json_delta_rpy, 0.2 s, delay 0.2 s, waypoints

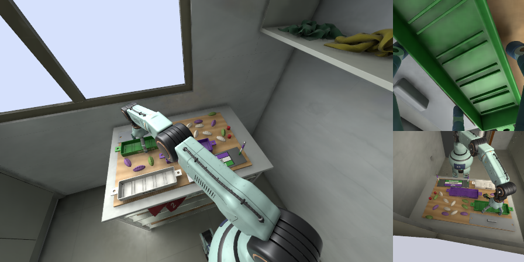R 632 327 861, 4 2 -100, -46 89 0, 135, tips 0 -76 147, 65 37 146, -65 37 146. Base. Camera 44 185 1552, 62 -21 -76, -32 -95 0

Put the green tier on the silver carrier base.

{"arm": {"position": {"x": 0.0, "y": 0.1, "z": 1.0}, "grip": 0.84, "thumb": {"thumb_x": 0.0, "thumb_y": 9.7, "thumb_z": 0.0}, "index": {"index_x": -5.4, "index_y": -2.8, "index_z": 0.0}, "middle": {"middle_x": 6.7, "middle_y": -3.5, "middle_z": 0.1}}, "base": {"forward": 0.0, "left": 0.3, "turn_left": 0.0}}
